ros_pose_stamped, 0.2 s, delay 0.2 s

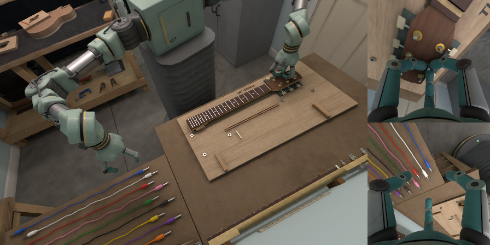R 420 -484 164, 0 0 -100, -36 93 0, 80, tips 0 -48 147, 42 24 147, -42 24 147. L 447 331 50, 5 1 -100, -66 -75 -4, 9, tips 0 12 132, 9 -9 133, -13 -5 133. Base. Camera 779 -344 739, -51 17 -84, 55 82 -16
right_pose: {position: {x: 0.4200, y: -0.4839, z: 0.1643}, orientation: {x: -0.183, y: 0.983, z: 0.000, w: 0.002}}
right_gripper: {position: 0.0800}
right_thumb: {thumb_x: 0.0000, thumb_y: -0.0478, thumb_z: 0.1465}
right_index: {index_x: 0.0416, index_y: 0.0239, index_z: 0.1467}
right_middle: {middle_x: -0.0418, middle_y: 0.0240, middle_z: 0.1468}
left_pose: {position: {x: 0.4466, y: 0.3309, z: 0.0495}, orientation: {x: -0.936, y: 0.352, z: -0.021, w: 0.015}}
left_gripper: {position: 0.0094}
left_thumb: {thumb_x: 0.0000, thumb_y: 0.0120, thumb_z: 0.1325}
left_index: {index_x: 0.0086, index_y: -0.0089, index_z: 0.1327}
left_middle: {middle_x: -0.0128, middle_y: -0.0049, middle_z: 0.1331}
base: {forward: 0.0000, left: 0.0000, turn_left: 0.000}

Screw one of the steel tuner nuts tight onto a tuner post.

right_pose: {position: {x: 0.4204, y: -0.4834, z: 0.1644}, orientation: {x: -0.183, y: 0.983, z: 0.000, w: 0.002}}
right_gripper: {position: 0.0798}
right_thumb: {thumb_x: 0.0000, thumb_y: -0.0480, thumb_z: 0.1465}
right_index: {index_x: 0.0420, index_y: 0.0240, index_z: 0.1467}
right_middle: {middle_x: -0.0417, middle_y: 0.0237, middle_z: 0.1468}
left_pose: {position: {x: 0.4458, y: 0.3318, z: 0.0465}, orientation: {x: -0.906, y: 0.423, z: -0.012, w: 0.035}}
left_gripper: {position: 0.0000}
left_thumb: {thumb_x: 0.0000, thumb_y: -0.0020, thumb_z: 0.1215}
left_index: {index_x: -0.0069, index_y: 0.0066, index_z: 0.1162}
left_middle: {middle_x: 0.0092, middle_y: 0.0031, middle_z: 0.1165}
base: {forward: 0.0000, left: 0.0001, turn_left: 0.000}
